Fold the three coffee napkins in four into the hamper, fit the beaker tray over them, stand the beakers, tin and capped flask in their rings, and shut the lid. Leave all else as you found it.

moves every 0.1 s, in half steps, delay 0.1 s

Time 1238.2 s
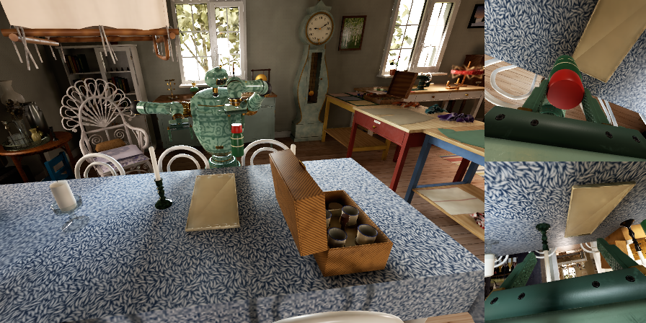C526 R408614561521564427596500528109e328578623 L490597547500600500404500472058e532553605

B497505501
B497505500
B497504500
B498504500
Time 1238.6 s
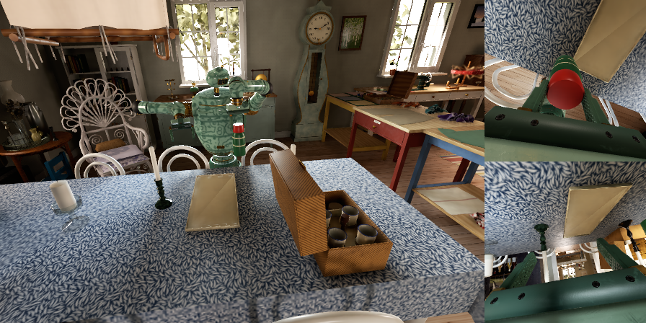C526 R411614562522564427596500528109e330578624 L492597549500600500404500472058e534553607

B498504500
B498504501
B498503501
B498503500
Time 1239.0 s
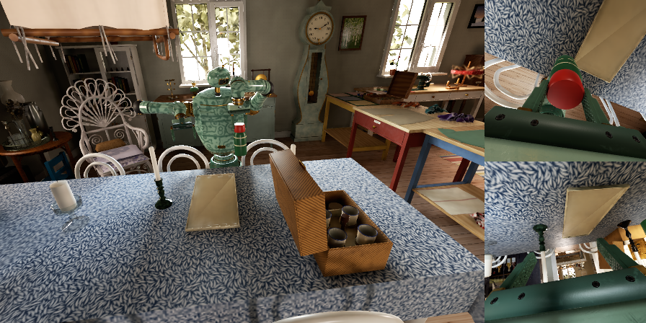C526 R413614563522564427596500528109e331578625 L494597550500600500404500472058e535553608

B498503500
B498503500
hold
B499501500
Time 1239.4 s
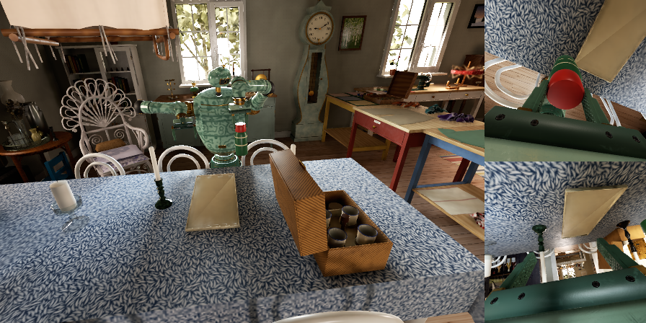C526 R414614564522564427596500528109e333578626 L495596551500600500404500472058e537553609

B499501500
B499501500
hold
hold
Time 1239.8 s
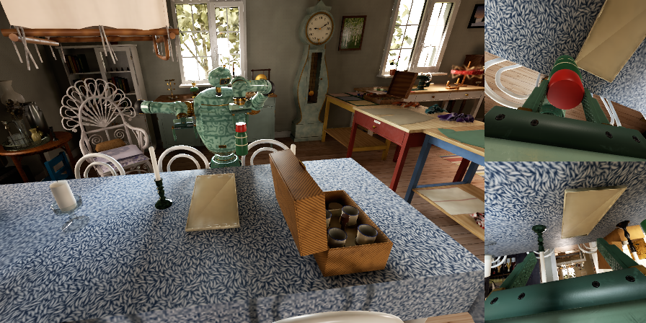C526 R414614564522564427596500528109e333578626 L495596551500600500404500472058e537553609

B500501500
hold
hold
B499501501
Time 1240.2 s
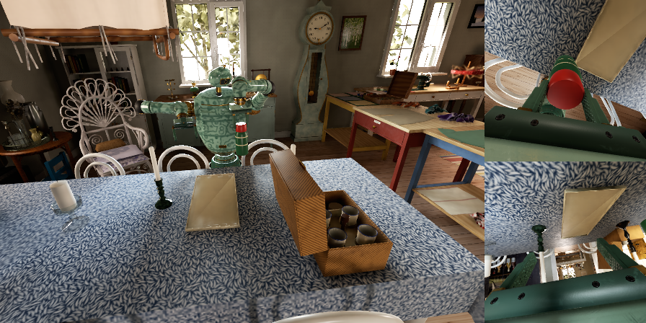C526 R414614564522564427596500528109e333578626 L496596551500600500404500472058e537553609

B499502501
B499503500
B498503500
B498503500
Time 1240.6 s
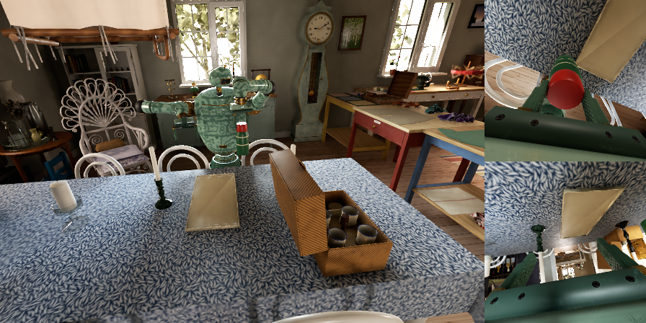C526 R415614565522564427596500528109e334578627 L497596552500600500404500472058e538553610

B498503500
B498503500
B498503501
B498504501
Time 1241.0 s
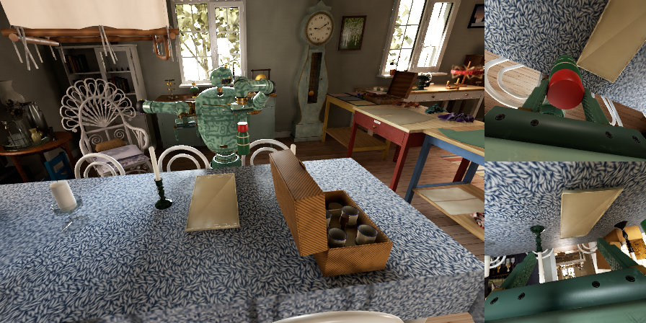C526 R417614566522564427596500529109e336578628 L498596553500600500404500472058e540553611

B497504500
B497505500
B497505501
B497504500
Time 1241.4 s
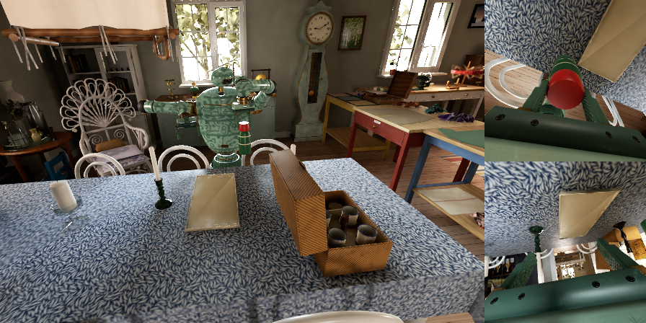C526 R419614567522564427596500529109e338578629 L500596554500600500404500472058e542553613

B497504500
B498505501
B498505501
B497505500
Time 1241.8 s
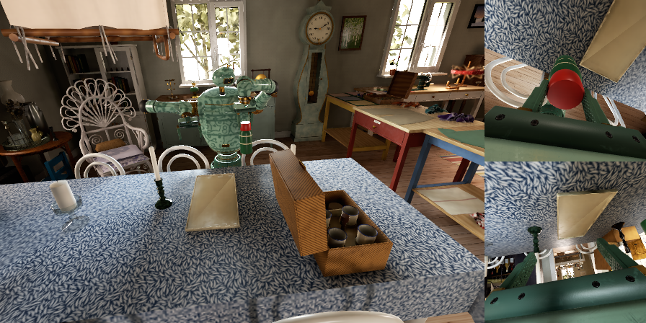C526 R421614568522564427596500529109e340578630 L503596555500600500404500472058e544553614

B497505500
B497504500
B497504501
B498504501
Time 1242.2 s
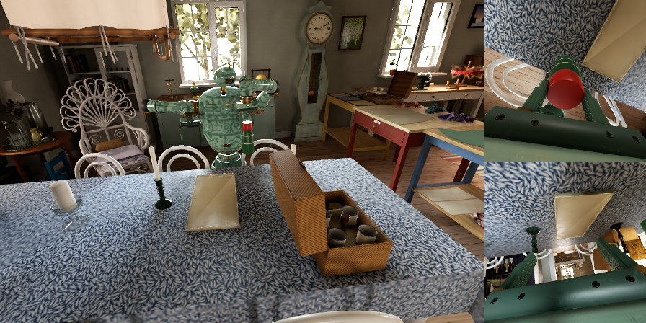C526 R423614569522564427596500529109e341578631 L504596557500600500404500472058e546553615

B498504500
B498504500
B498503500
B498503501
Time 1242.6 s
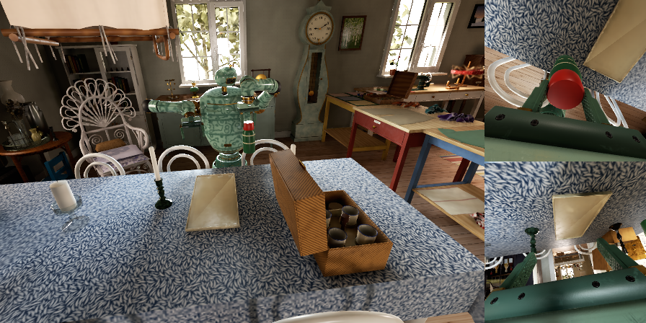C526 R425614570522564427596500529109e343578632 L506596558500600500404500471058e547553616

B498503501
B498502500
B499502500
hold
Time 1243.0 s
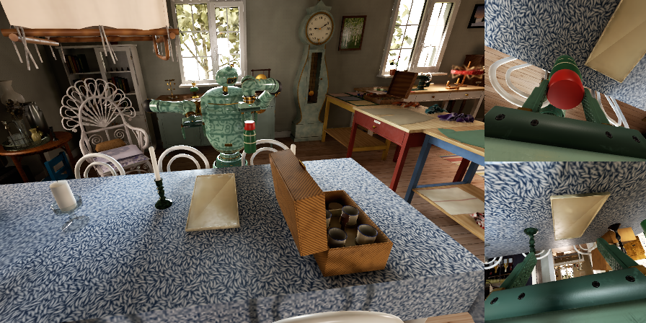C526 R426614571522564427596500529109e344578632 L507596559500600500404500471058e549553617

B499501500
hold
hold
B500501500
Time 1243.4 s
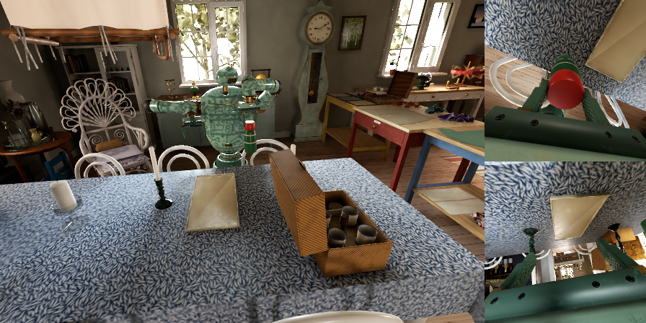C526 R426614571522564427596500529109e345578633 L508596559500600500404500471058e549553617

hold
B499501500
B499502500
B499502500
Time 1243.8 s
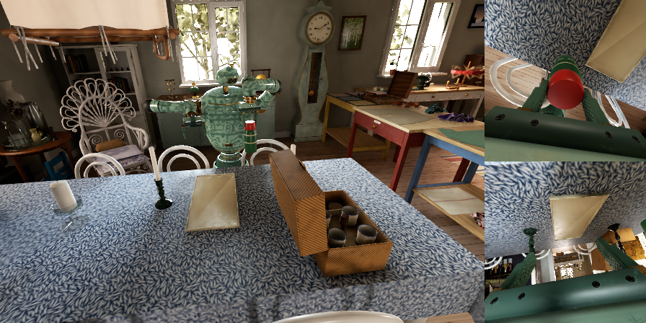C526 R427614571522564427596500529109e345578633 L508597559500600500404500471058e549553617

B498503501
B498503501
B498504500
B497504500
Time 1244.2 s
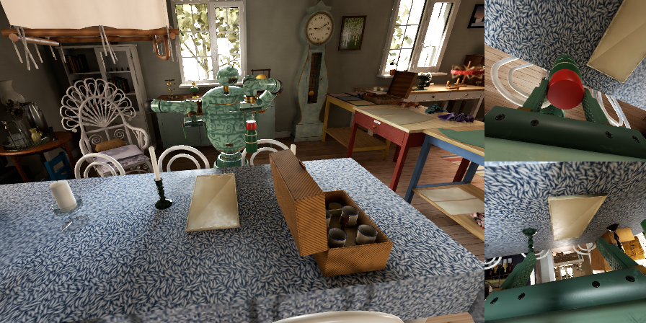C526 R428614572522564427596500529109e347578633 L510596560500600500404500471058e551553618

B497504500
B498504501
B498505501
B497505500
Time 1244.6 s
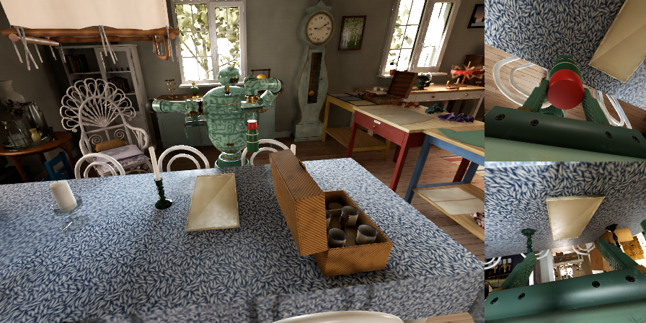C526 R430614573523564427596500529109e348578634 L512596561500600500404500471058e553553620

B497504500
B497504500
B498504500
B498504501
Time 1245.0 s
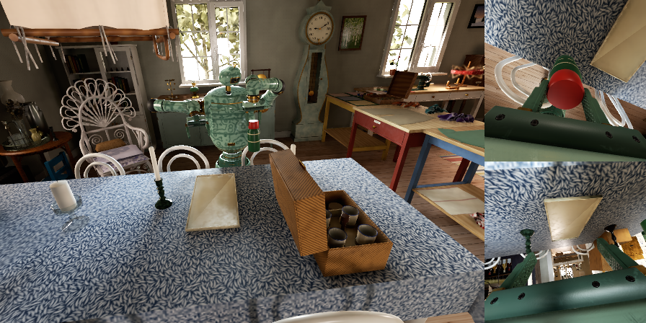C526 R432614575523564427596500529109e350578636 L513596562500600500404500471058e555553621

B498503501
B498503500
hold
B499502500
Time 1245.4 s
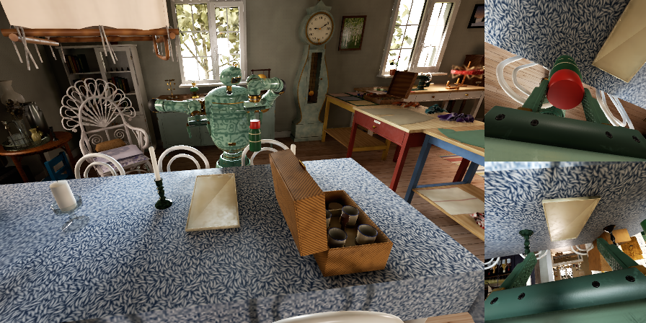C526 R434614575523564427596500529109e352578636 L515596563500600500404500471058e556553622

hold
hold
hold
hold
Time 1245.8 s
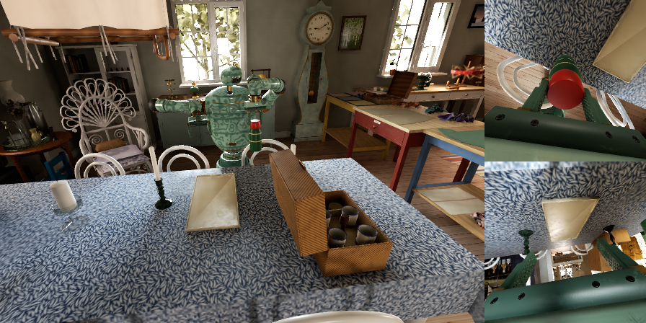C526 R434614575523564427596500530109e352578636 L516596563500600500404500471058e557553622

B500501500
B500502500
B500502500
B500502500
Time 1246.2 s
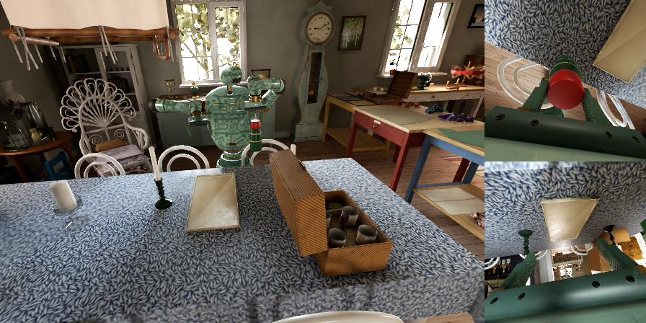C526 R435614575523564427596500530109e353578636 L516596563500600500404500471058e557553622

B500503499
B500503499
B500504500
B499504500
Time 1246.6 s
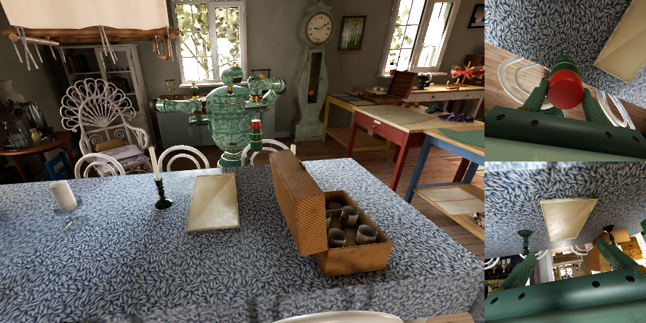C526 R436614576523564427596500529109e354578637 L517596563500600500404500471058e558553622

B499504499
B500504499
B500505499
B500505499
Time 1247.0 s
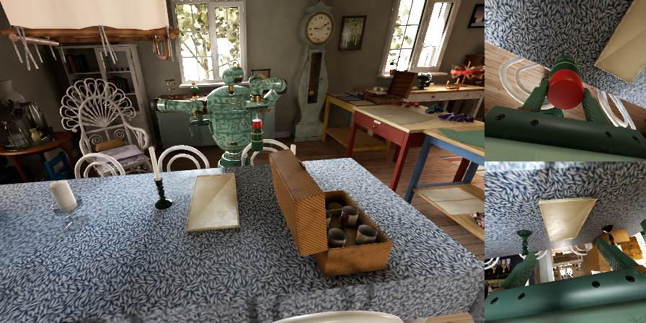C526 R437614576522564427596500529109e355578637 L518596564500600500404500471058e560553622

B500505499
B500505499
B500505499
B500506499
